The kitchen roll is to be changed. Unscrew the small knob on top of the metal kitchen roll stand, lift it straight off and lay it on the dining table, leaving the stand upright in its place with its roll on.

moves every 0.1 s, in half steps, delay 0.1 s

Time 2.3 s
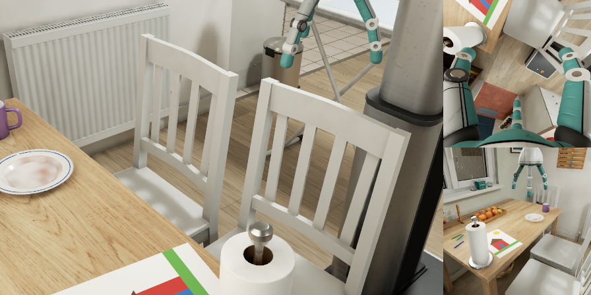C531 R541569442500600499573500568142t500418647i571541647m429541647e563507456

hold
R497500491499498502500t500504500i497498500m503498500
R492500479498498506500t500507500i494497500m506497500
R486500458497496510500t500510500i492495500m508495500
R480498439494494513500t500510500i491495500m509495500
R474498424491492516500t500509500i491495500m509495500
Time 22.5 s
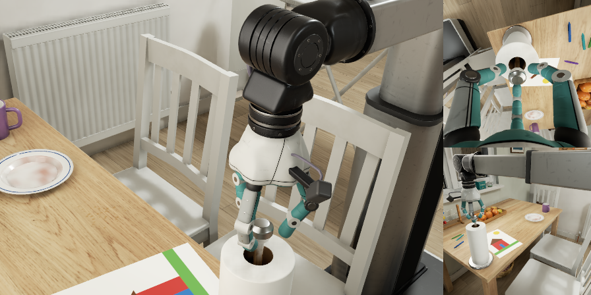C531 R518607379500600500400500499043t500470647i526515647m474515647e536545396

hold
Rt500504500i496498500m504498500
Rt500507500i493496500m507496500
Rt500507500i495497500m505497500
R500500500500498500500t500505500i495497500m505497500
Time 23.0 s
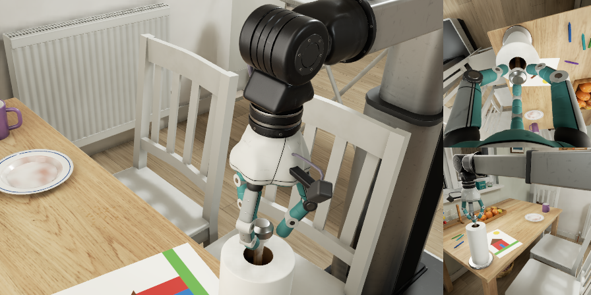C531 R518607380500600500400500499032t500476647i521512647m479512647e537545396

Rm502499499
R500500500500496500500t500505498i492495496m509495496
R500500500500484500500t500511495i485491492m516491492
R500500500500466500500t500512494i483490491m518490491
R500500500500440500500
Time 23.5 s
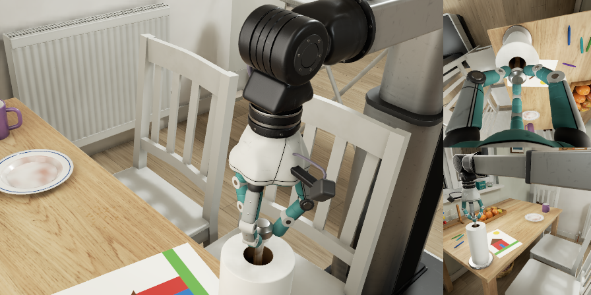C531 R517607380500600500400500490026t500479646i519510646m481510647e536545396

R500500500500418500500t500512495i483491491m518491491
R500500500500400500500t500513494i481491490m519490490
R500500500501390498500t500515493i479490488m522489488
R500500500501386498500t500517491i477488486m524488486
R501500498500386500500t500518491i476488485m525487485
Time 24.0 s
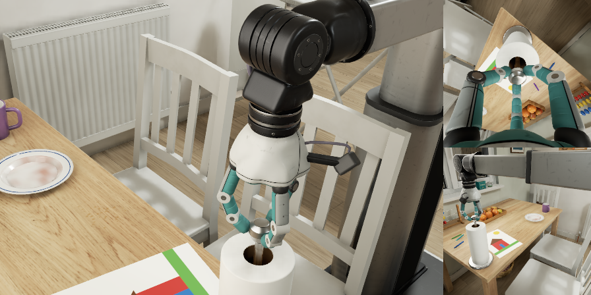C531 R517607380500600500449500414025t500480646i519510646m481510646e536545397

R503500499500386500500
R503500499502384501500i475488485
R502500501503384499500m526487484
R503500499501384498500
R502500501501384498500
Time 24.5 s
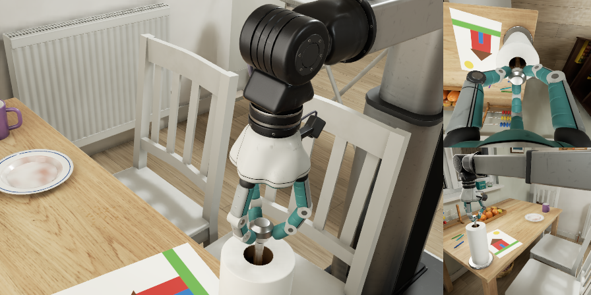C531 R517607380500600500539500408025t500480646i518510646m481509646e537545396

R502500501501384498500
R503500499501386498500
R502500501501386498500t500519490
R502500501500384500500
R502500501500388500500
